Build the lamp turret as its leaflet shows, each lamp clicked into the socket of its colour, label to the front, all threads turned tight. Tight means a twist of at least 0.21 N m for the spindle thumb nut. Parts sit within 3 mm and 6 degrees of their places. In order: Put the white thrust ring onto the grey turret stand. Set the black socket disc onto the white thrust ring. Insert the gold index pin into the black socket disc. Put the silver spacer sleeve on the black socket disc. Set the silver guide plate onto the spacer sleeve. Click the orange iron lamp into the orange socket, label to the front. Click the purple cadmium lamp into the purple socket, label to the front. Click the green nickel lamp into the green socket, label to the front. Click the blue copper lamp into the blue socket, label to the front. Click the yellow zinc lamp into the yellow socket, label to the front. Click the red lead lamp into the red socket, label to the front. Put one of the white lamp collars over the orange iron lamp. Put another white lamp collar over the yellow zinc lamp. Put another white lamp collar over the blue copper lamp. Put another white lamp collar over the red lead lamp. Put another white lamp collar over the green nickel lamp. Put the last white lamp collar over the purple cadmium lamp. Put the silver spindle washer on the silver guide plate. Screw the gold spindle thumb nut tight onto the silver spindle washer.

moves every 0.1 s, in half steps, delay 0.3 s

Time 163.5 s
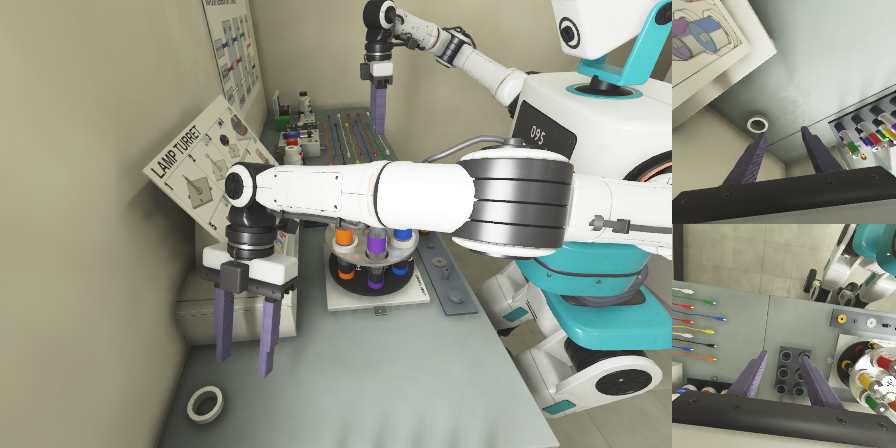C536 R527576470500600500506500400060e585534511 L456613315478589461586499449063e535538303

L461524497499538503500
L479514502501520502500
L489506501501510502500
L496504500500504500500
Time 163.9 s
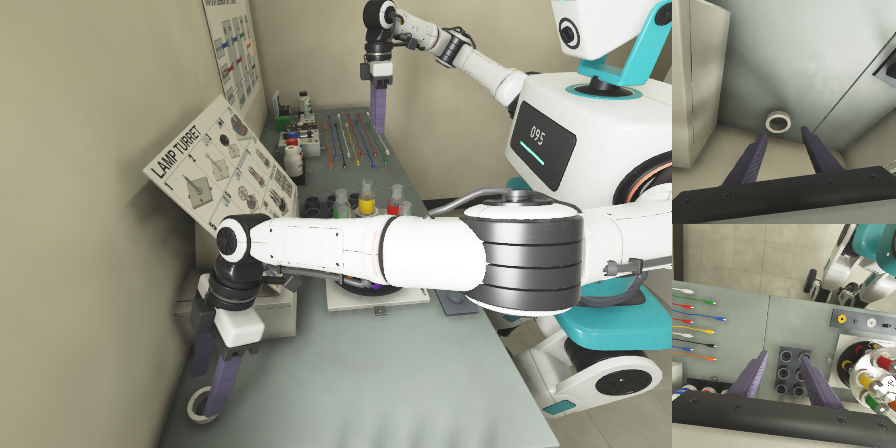C536 R527576470500600500506500400060e585534511 L442622312460588476551499414063e535545298

L497500499500502500500
hold
hold
L500500500
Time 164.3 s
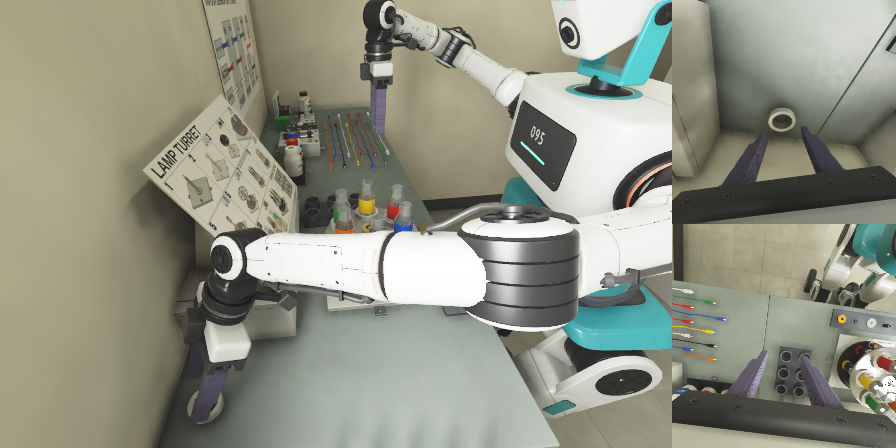C536 R527576470500600500506500400060e585534511 L440623312458588479545500410063e535546298

L500502500
L500512500
L500522500
L500528500
L500528500
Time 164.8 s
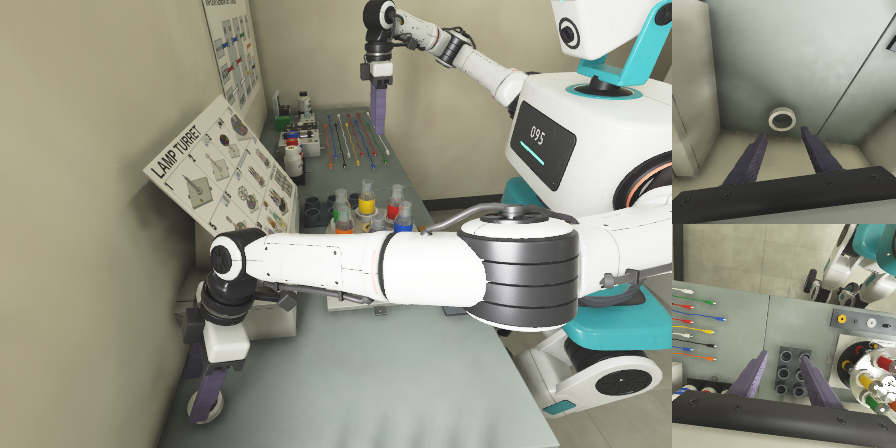C536 R527576470500600500506500400060e585534511 L440623312458588479544500410063e535546298

L498524501
L498518501
L500510500
hold
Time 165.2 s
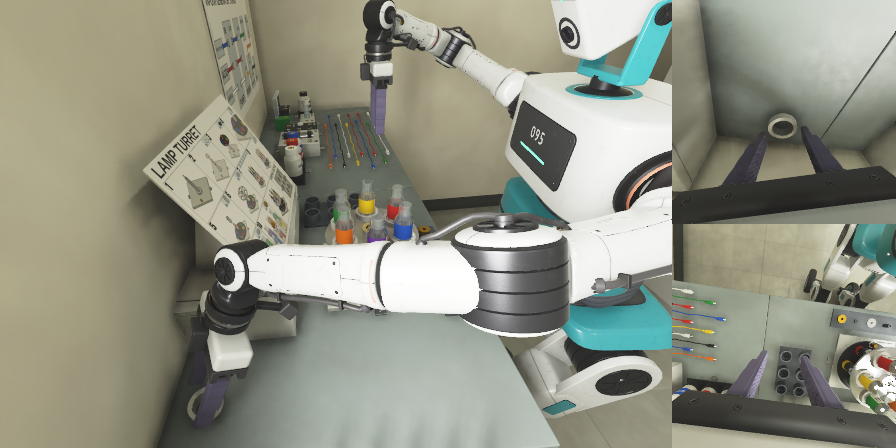C536 R527576470500600500506500400060e585534511 L440629312458588479544500410063e535549299

hold
L500500500500500500460
L500500500500500500460
L500500500500500500460
L500500500500500500460
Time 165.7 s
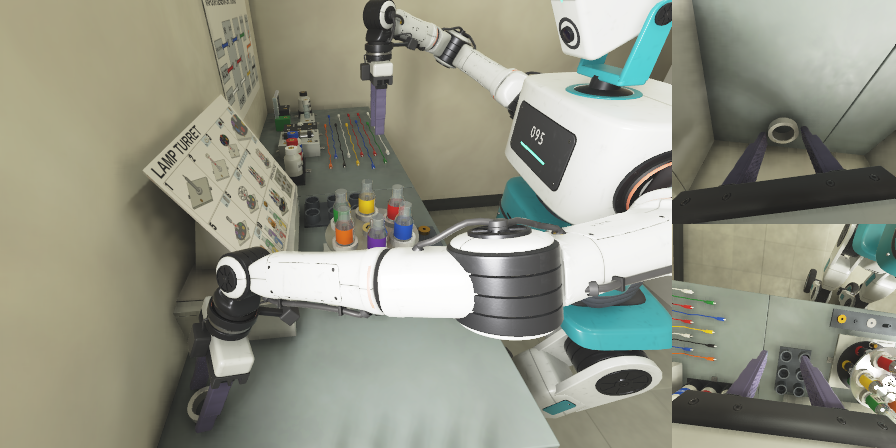C536 R527576470500600500506500400060e585534511 L439631312458588479544500410063e534550299

L500500500500500500490
L500500500500500500490
L501490502500500500490
L504474503
L517454512
L537438529500502500500
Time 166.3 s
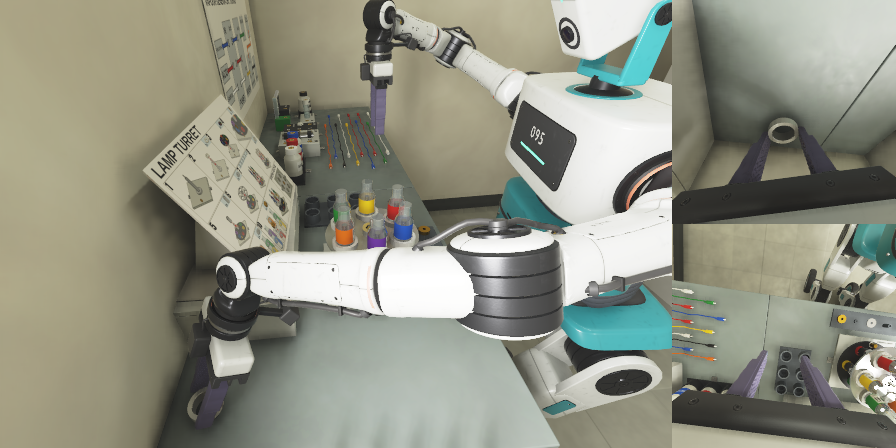C536 R527576470500600500506500400060e585534511 L439631312458588479544500410052e535550299

L552432541
L562434547499504498500
L565438550e524442486
L567442554501504497500
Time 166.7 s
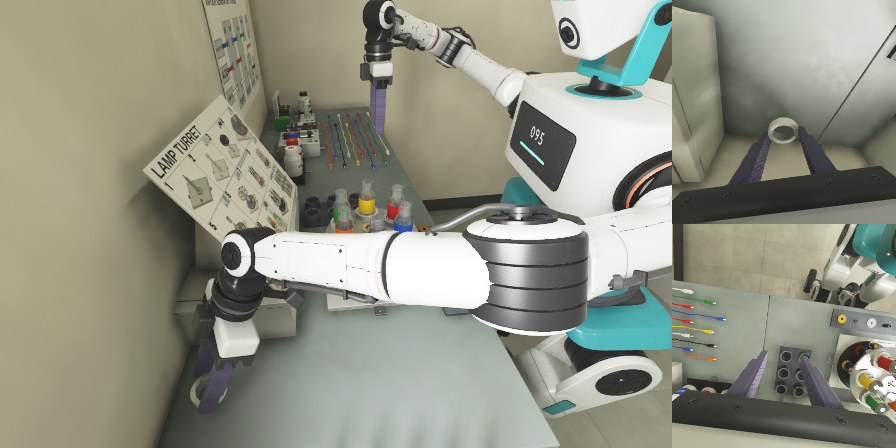C536 R527576470500600500506500400060e585534511 L445620317457588479543500410052e538541294

L570444554
L570446554502502499500
L571448556500504500500
L572448558499504498500
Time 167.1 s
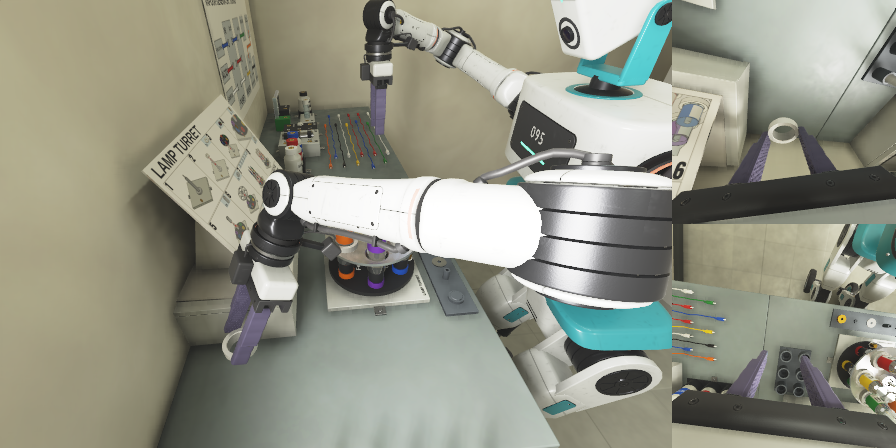C536 R527576470500600500506500400060e585534511 L459606328457588481541500409052e543529291

L572450558
L572452558501502497500
L572452558502504499500
L574454559500504500500
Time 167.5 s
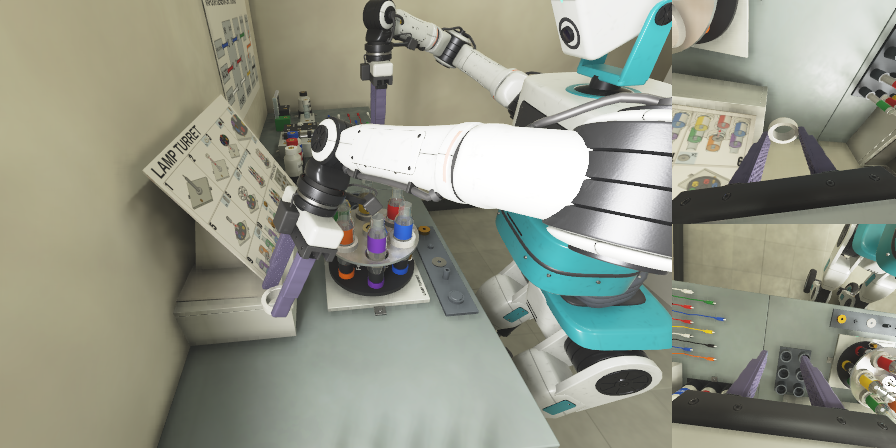C536 R527576470500600500506500400060e585534511 L475594340456588482539500408052e546521292

L574456559499504498500e514460529
L574458559e514460533
L574460559501504497500e513464536
L575466561e513466538
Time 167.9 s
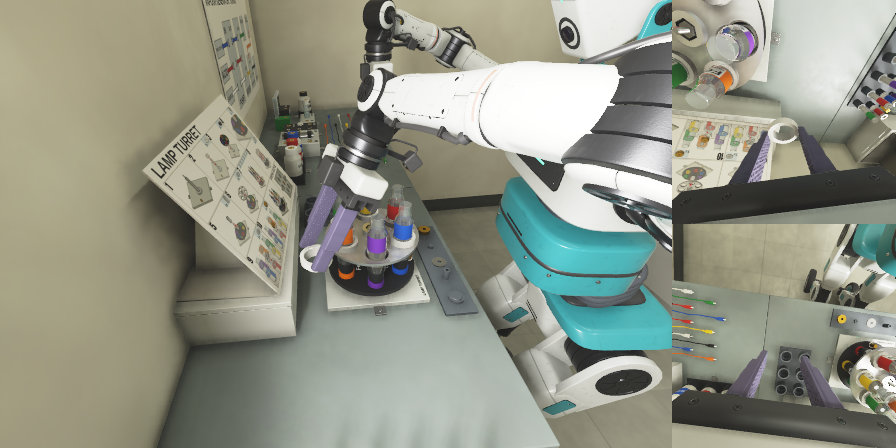C536 R527576470500600500506500400060e585534511 L491584353455588483536500407052e549513297

L571474556500504500500e511470539
L558486545e508478534
L540498531e504486525
L521506519
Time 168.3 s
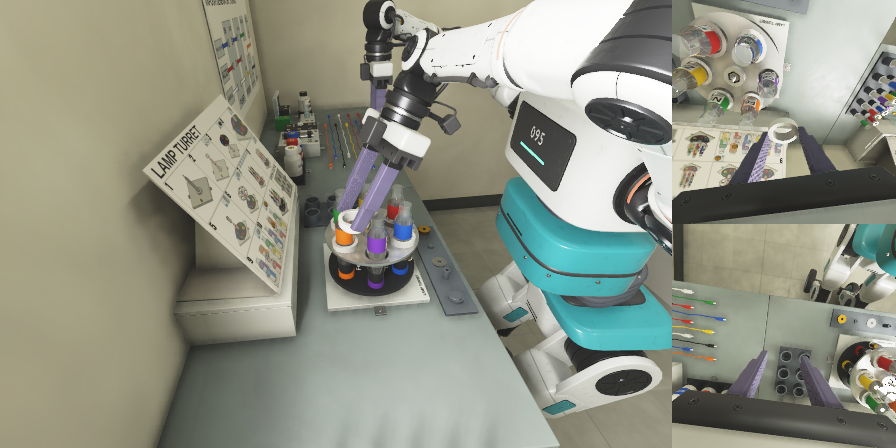C536 R527576470500600500506500400060e585534511 L507576366456588484534500406052e552505305

L509508509
L504508503502502499500
hold
hold
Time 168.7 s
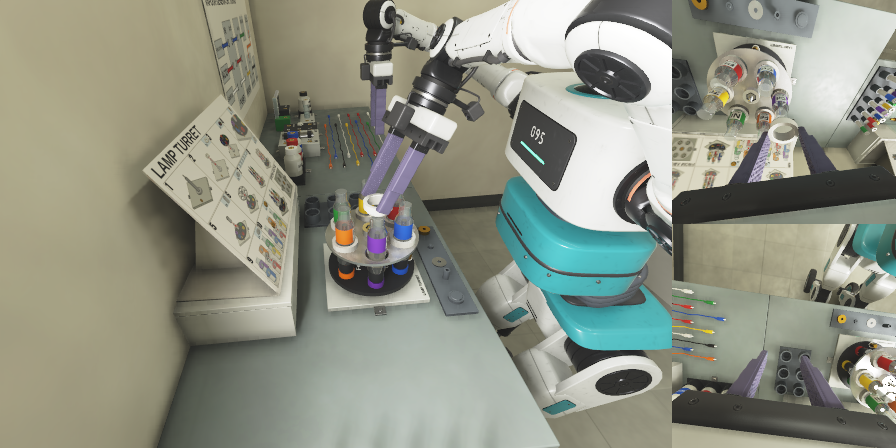C536 R527576470500600500506500400060e585534511 L515575372455588484533500406052e553504309

hold
L497518499
L497538499
L498542501
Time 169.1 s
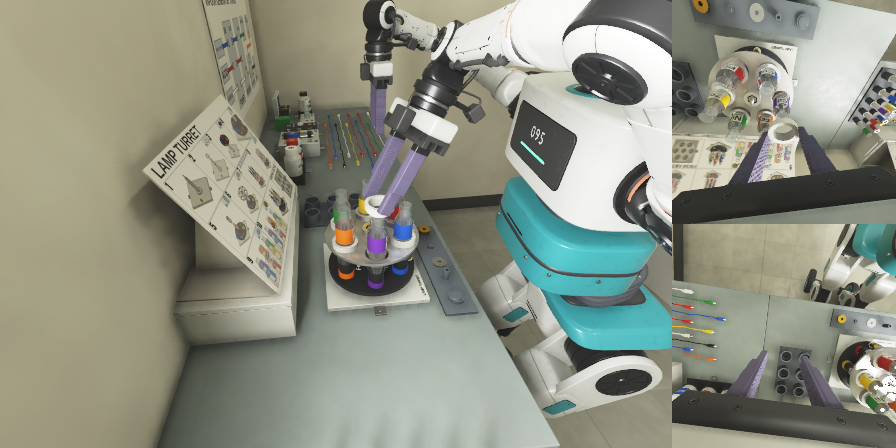C536 R527576470500600500506500400060e585534511 L515576372456588485532500405052e553504308

L498538501
L500538500
L500538500
L500546500
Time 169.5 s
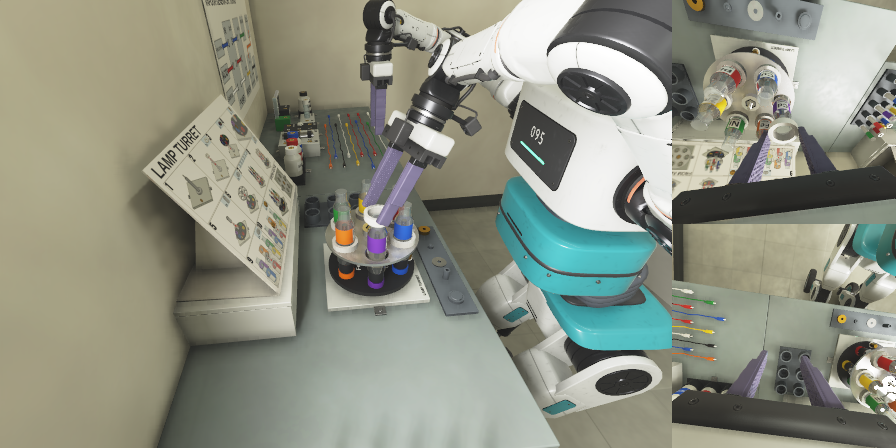C536 R527576470500600500506500400060e585534511 L515583372455588485532500405052e550507310

L500554500e487514513
L501550502
L502540499
L502528499
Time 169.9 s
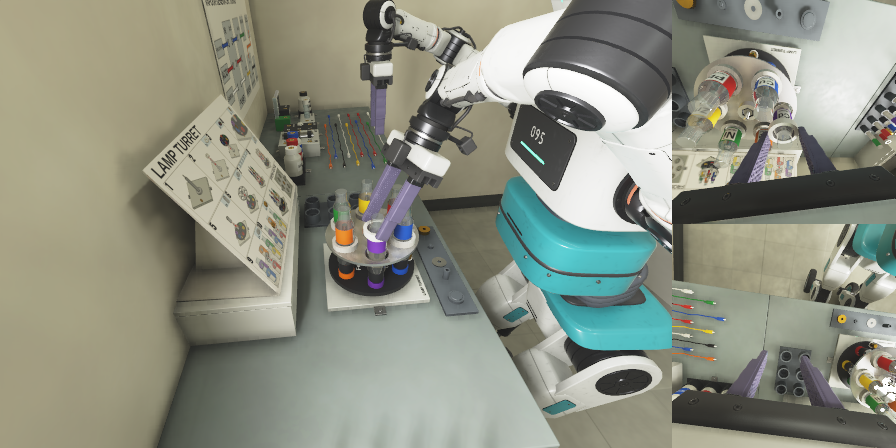C536 R527576470500600500506500400060e585534511 L515593372456588485532500405052e547510312

L500518500
L500514500
L500514500
L500510500
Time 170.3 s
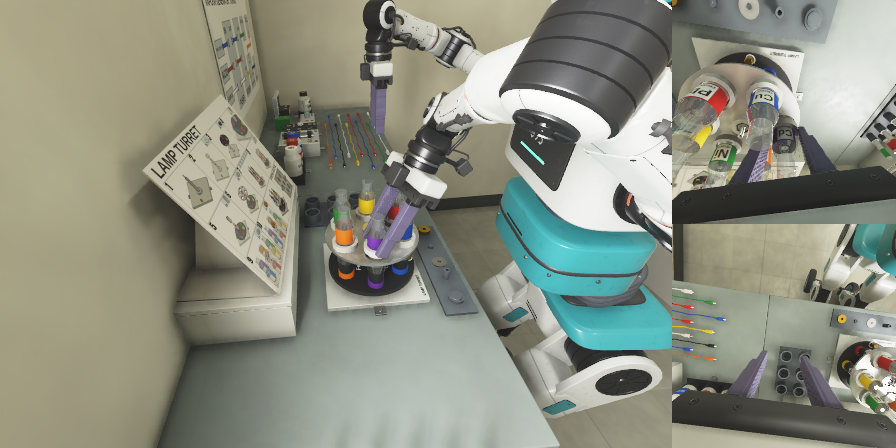C536 R527576470500600500506500400060e585534511 L515601372455588485532500405052e545512313

hold
hold
L500502500499500498511
hold
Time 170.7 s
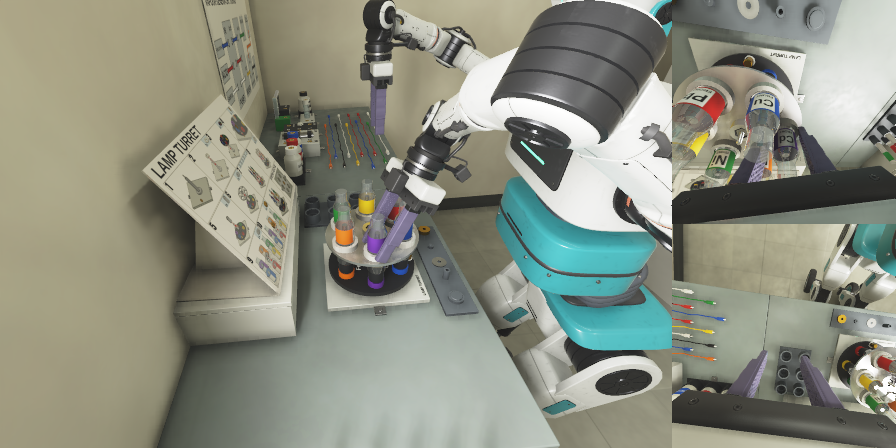C536 R527576470500600500506500400060e585534511 L515603372455588485532500405052e544513314

hold
hold
hold
hold
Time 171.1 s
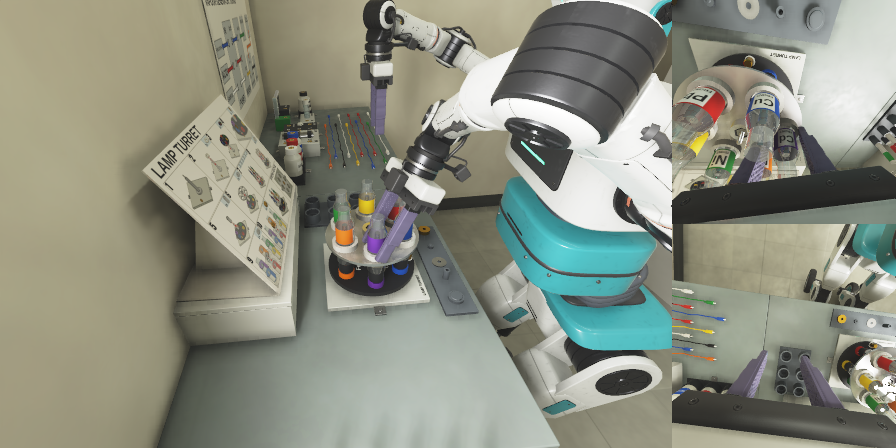C536 R527576470500600500506500400060e585534511 L515603372456588485532500405052e544513314

L500496500
L500480500
L500456500
L500428500
